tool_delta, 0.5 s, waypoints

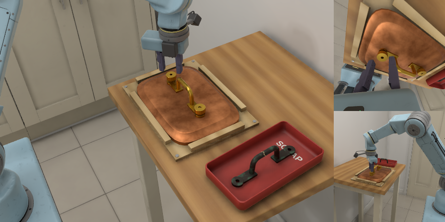R -29 635 860, 0 100 -2, 94 -1 -34, 33. Camera 709, -6 67 74, 100 8 0

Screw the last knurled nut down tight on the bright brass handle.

R515491500499500369499
